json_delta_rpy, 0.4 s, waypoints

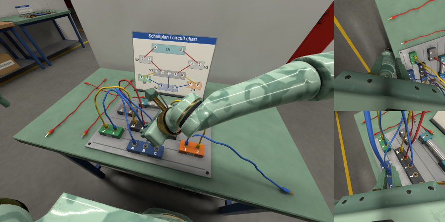R 348 135 164, 19 65 -74, 96 -27 2, 13. L 264 518 278, 1 -1 -100, 82 -57 1, 34. Base. Head 12 47. Camera 140 17 505, 66 14 -74, 21 -98 0

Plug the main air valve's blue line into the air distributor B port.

{"right": {"position": {"x": -3.9, "y": 12.6, "z": -66.0}, "rotation": {"roll": 4.3, "pitch": -1.1, "yaw": -0.9}, "grip": 0.00}, "left": {"position": {"x": -0.1, "y": -0.4, "z": 0.0}}, "base": {"forward": -0.1, "left": 0.0, "turn_left": 0.0}, "head": {"pan": -0.1, "tilt": 0.0}}
